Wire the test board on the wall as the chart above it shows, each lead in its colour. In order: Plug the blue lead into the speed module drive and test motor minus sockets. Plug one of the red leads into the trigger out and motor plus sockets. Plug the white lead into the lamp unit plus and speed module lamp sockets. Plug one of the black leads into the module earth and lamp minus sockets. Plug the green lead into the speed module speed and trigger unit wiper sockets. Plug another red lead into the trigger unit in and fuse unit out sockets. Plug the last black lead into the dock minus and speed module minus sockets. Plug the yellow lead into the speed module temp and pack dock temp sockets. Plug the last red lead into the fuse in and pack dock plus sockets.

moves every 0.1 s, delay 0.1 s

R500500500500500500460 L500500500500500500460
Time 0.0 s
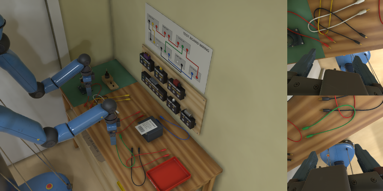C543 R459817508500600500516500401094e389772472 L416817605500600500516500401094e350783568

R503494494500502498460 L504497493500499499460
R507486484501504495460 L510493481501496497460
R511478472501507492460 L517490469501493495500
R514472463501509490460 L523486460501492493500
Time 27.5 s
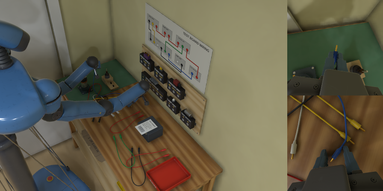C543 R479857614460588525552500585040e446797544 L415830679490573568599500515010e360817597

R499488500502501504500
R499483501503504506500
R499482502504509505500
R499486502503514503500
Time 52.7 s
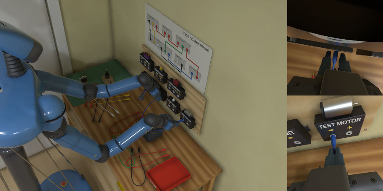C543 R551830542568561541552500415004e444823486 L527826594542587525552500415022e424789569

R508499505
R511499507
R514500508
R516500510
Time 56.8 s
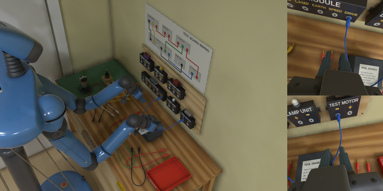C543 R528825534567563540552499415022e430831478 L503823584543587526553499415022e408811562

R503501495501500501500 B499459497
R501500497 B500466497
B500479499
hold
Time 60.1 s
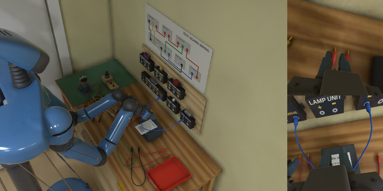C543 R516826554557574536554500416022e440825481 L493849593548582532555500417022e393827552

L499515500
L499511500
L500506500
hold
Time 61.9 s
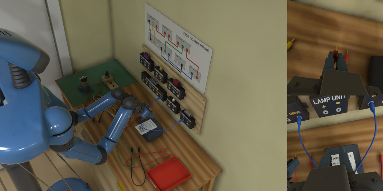C543 R514826558556575535554500416022e440824483 L493844594548582531554500416011e394827552

R475501541497499504500 L480467517
R475503542497499504500 L472478525
R477509539498499504500 L467488529
R480517533498499504500 L466494529
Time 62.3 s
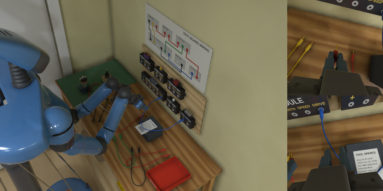C543 R504827576550580532555499416022e440818494 L483831602548582531554500416011e394826556

R485527524 L472497523
R491535514 L484499514
R496535505500500501500 L493499506
R499529501 L498500501
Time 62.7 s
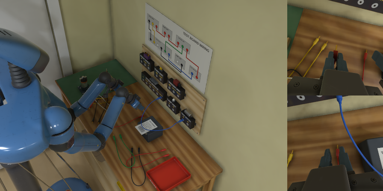C543 R499840585548582531555500417022e438816499 L473830611548582531554500416011e389828559

R500519499
R500508499
hold
hold
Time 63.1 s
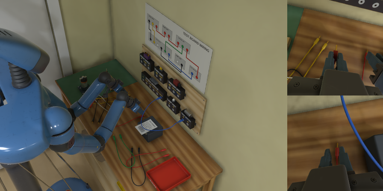C543 R499847585547583531555500417022e437818497 L473830611548582531554500416011e388828559

hold
hold
R500503500500505500500
R501508499500511499500
R501511499500513499500
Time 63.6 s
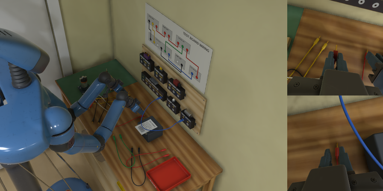C543 R499848585549582529551500414022e437817498 L473830611548582531554500416011e388828559

R501512499501513500500
R500514500501509500500
R500515500
R500513499
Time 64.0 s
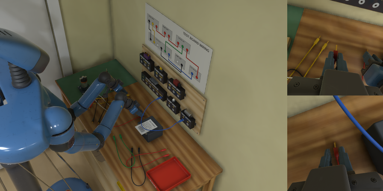C543 R499853585553582521537500407022e436816500 L473830611548582531554500416011e388828559

R500510499
R500505500
R500502500
hold
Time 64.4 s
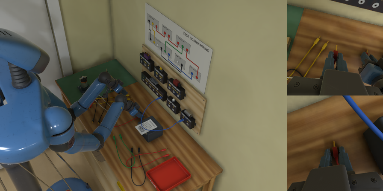C543 R499857585553582521537500407022e435816499 L473830611548582531554500416011e388828559

hold
R500501500500500500478
hold
hold
hold
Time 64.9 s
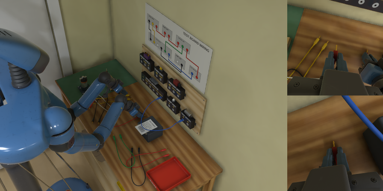C543 R500857584554582521536500407013e435816499 L473830611548582531554500416011e388828559

L500500501
hold
R500494500
R500483500
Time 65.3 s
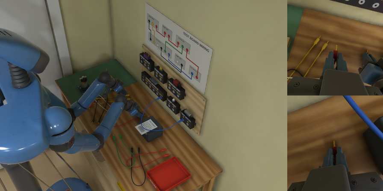C543 R499857585553582521537500407010e435816499 L473830611548582531554500416011e388828559

R500469500
R500458500
R500453500
R500452500
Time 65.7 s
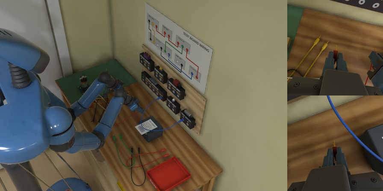C543 R499842585553582522537501407010e436815501 L473830611548582531554500416011e388828559

R500453499 L500493500501500499500
R500452500 L500482500502500497500
R502453497 L502469498502500496500
R506454491500500499500 L506457495503501495500
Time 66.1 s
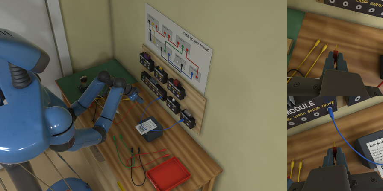C543 R499822584553582522537501407010e438810506 L473825611550580533554500416011e389828559

R512462481500499498500 L512453487504501494500
R519473470501498498500 L518458478504500495500
R525485461501497497500 L524467470503500496500
R528493458501496496500 L530477464503500496500
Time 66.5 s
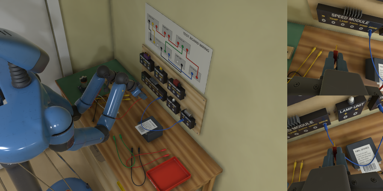C543 R505807574555580524539500408010e443808506 L479806604557574536554500416011e397824561

R529499456501497497500 L532484461502501497500
R529501456502497497500 L532488460501501497500
R527505457501497497500 L527491465501500498500
R527509458500497499500 L519494474501500499500
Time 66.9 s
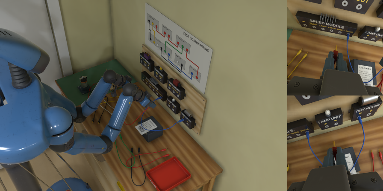C543 R516806557557577528543500410010e447815494 L491800589560571538553500415011e406820553

R526514458500497500500 L511496485501501499500
R525519459499497501500 L505498494
R524523462498497502500
R523527465498497503500
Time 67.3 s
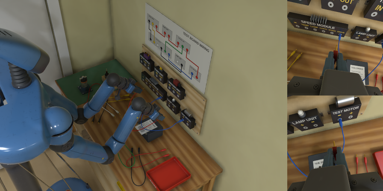C543 R529814536555577531548500413010e450821481 L497798581561569539553501415011e409818549

R526527472498497504500
R532523483498498504500
R535516497498499502500
R536508511
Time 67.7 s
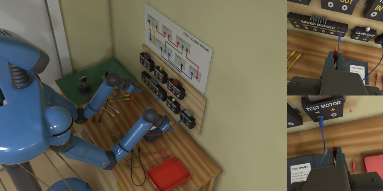C543 R542825526550581530552500414010e454822474 L497798581561569539553500415011e409818550

R533502518500500500500
R526499517500500500500
R517498511
R507498505
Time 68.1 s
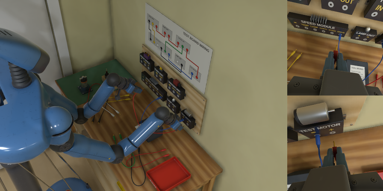C543 R555826532549582530552500415010e463814478 L497798582561569538553500415011e409818550

hold
hold
hold
hold
hold
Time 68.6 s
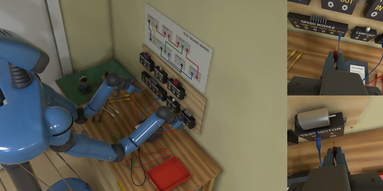C543 R556826533549582530552500415010e465813479 L497798581561569539553500415011e409818549

R500500501 L500500501
hold
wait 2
R503500501
R505500502
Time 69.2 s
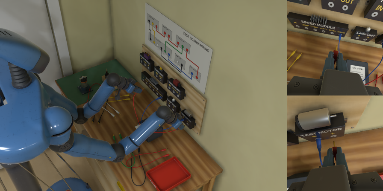C543 R556826533549582530552500415010e465813479 L497799582561569538553500415011e409818550

R506500502
R506499503
R505499503
R504499503
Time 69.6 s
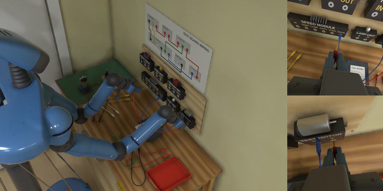C543 R558826534549582530552500415010e466811480 L497799582561569539553500415011e409818550

R504500502
R504500502
hold
R502500501
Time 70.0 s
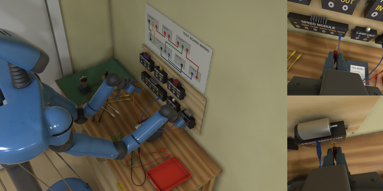C543 R560826535549582530552500415010e468810480 L497798582561569539553500415011e409818550

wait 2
R504500502
R507500504
R508500505
R508500505
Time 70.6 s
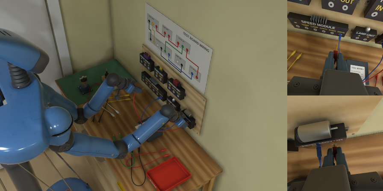C543 R561826536549582530552500415010e469808481 L497798582561569539553500415011e409818550

R510500506
R512500506
R509500505
hold
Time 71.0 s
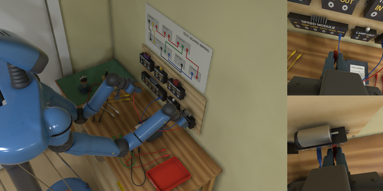C543 R562826536548583529552500415010e470806482 L496798581561569539553500415011e409818550

hold
hold
R506500503
R503500502
R501500500
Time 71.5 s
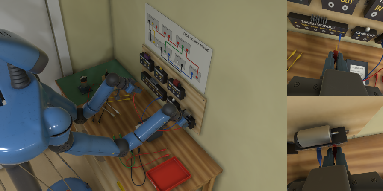C543 R562826536548583529552500415010e470806482 L496798581561569539553500415011e409818550

R498500499
hold
hold
hold
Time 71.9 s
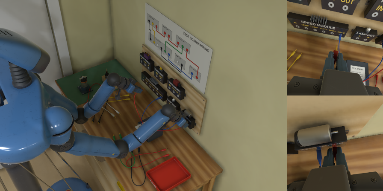C543 R562826536549582530552500415010e469808481 L497799582561569539553500415011e410818550

R498500499500500500512
hold
hold
hold
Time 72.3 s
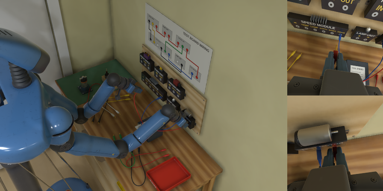C543 R562826536550581530552500415014e469808481 L497799582561569538553500415011e409818550

hold
R500499500
R498497499 L504499495499500500500
R494494496 L511497485498500502500
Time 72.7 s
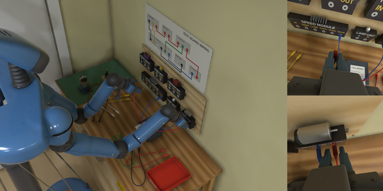C543 R562826536550582530552500415022e469808481 L497798581561569538553500415011e409818550

R484492490 L519494474498500503500
R473491482 L525492465498500504500
R464493477 L528491460497500505500
R458496475 L529491459497501505500
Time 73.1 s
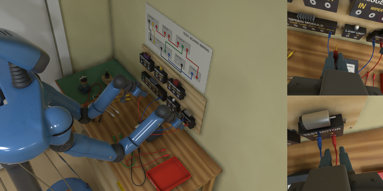C543 R555823532550581530552500415022e465813479 L504797571558573536553500415011e417813545

R454501477 L530491461497501504500
R453505481 L531492463497501504500
R452508484 L533492471497501504500
R452510487 L536494484497501503500
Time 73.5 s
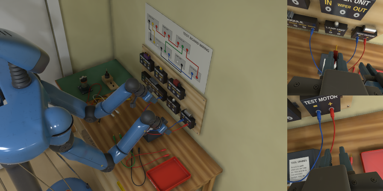C543 R533824522550581530552500414022e452824472 L519793552552579532552501415011e428801537

R452512488500499501500 L538496498498500502500
R451513489 L537498511499500501500
R458511491 L533498517
R469508494 L526499517
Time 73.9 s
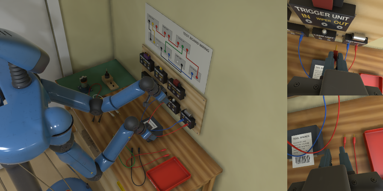C543 R512829517549581531553500415022e435832464 L536791552549582531552501415011e437786536

R482505496 L516499512
R493502498 L507499507
hold
hold
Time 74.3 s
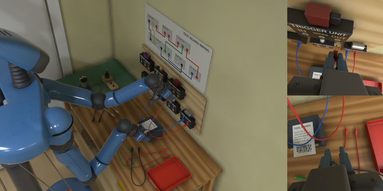C543 R505830515549582531553500415022e428834460 L542791556549581530552500415011e441779539

R499500500 L499500500
R499500500
hold
hold
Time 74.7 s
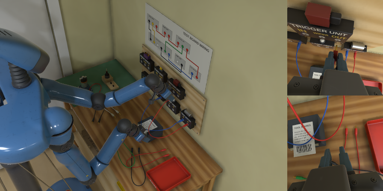C543 R505830515549582531553500415022e428834460 L541791556550581530552500415011e441779539

hold
hold
hold
hold
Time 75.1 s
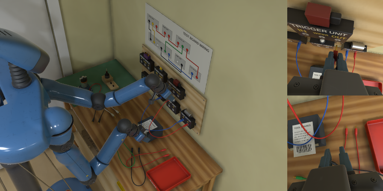C543 R505830515549582531553500415022e428834460 L541791556549581530552500415011e441779539

hold
hold
L500500500
L503500502
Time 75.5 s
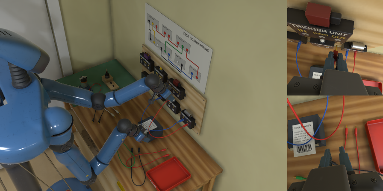C543 R505830515549582531553500415022e428834460 L541791556550581530552500415011e441779539

L505500503
L506499503
L505500503
L505499504
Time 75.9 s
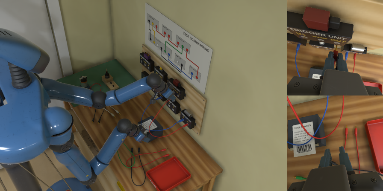C543 R505830515549582531553500415022e428834460 L543791557549581530552500415011e442777539

L505499503
L504499503
L504500502
hold
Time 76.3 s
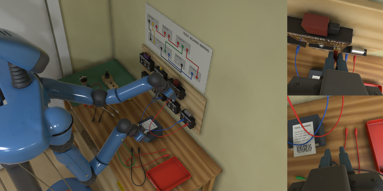C543 R505830515549582531553500415022e428834460 L545791558549582530552500415011e443774540

L503500502
hold
hold
L505500503
L507500505
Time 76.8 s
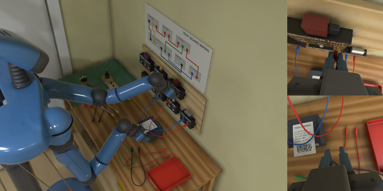C543 R505830515549582531553500415022e428834460 L546791558549582530552500415011e443773540

L508500506
L509500506
L512500508
L513501509
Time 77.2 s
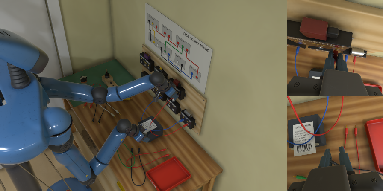C543 R505830515549582531553500415022e428834460 L547791559548582530552500415011e444769541

L511501508
hold
hold
L507500505
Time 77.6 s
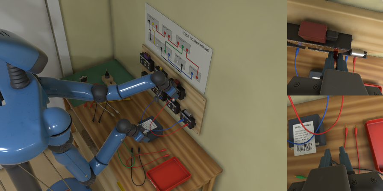C543 R504830515549581531553500415022e428834460 L548791559547583530552501415011e445766541

L504500503
L501500501
L498500500
hold
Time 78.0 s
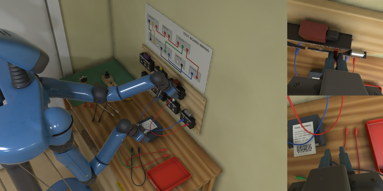C543 R505830515549582531553500415022e428834460 L548791560549582530552500415011e444770541

hold
L499500500
hold
L498500500500500500512
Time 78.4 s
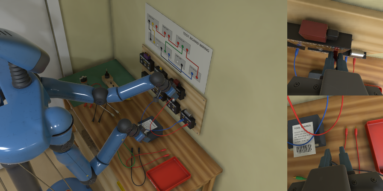C543 R505830515549582531553500415022e428834460 L548791560550581530552500414011e444771541

hold
L498500499
hold
hold
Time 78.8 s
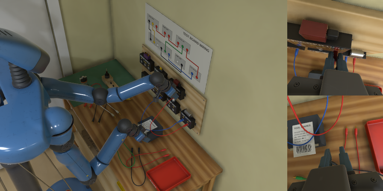C543 R505830515549582531553500415022e428834460 L548791560550581530552500414011e443772541

hold
L499499500
L496496498
L490492494
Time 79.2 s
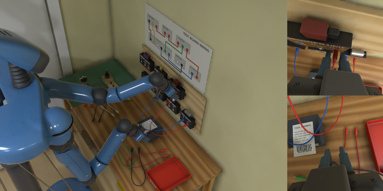C543 R505830515549582531553500415022e428834460 L547791559550581530552500414023e443772541

L479491486
L468491480
L461494476500501500500
L457497477501503499500
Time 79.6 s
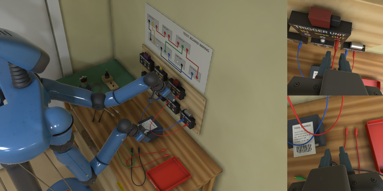C543 R505830515549582531553500415022e428834460 L541788555550581530552500414023e440780538

L456501480502506497500
L455504484503509495500
L456508489504512494500
L458511493503515493500
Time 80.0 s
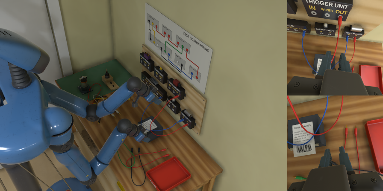C543 R505830515549582531553500415022e428834460 L519788546557578527544500410023e430799534

L463516497502516494500
L468522501502517496500
L474530506501517499500
L481536511500517501500
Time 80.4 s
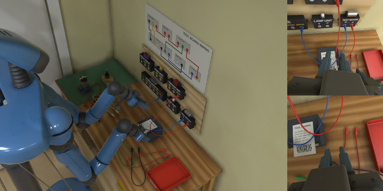C543 R505830515549582531553500415022e428834460 L503794544569571515521500402023e413816537

L490541515499516504500
L497544518499515507500
L501545520500514508500
L503544521501513508500
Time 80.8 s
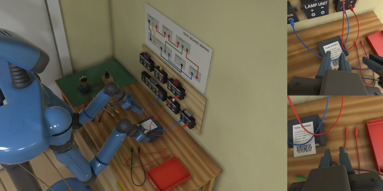C543 R505830515549582531553500415022e428834460 L498812550566575498497500400023e402824545

L503537518501511507500
L502527513501508505500
L501514507501504503500
L500504502500501501500
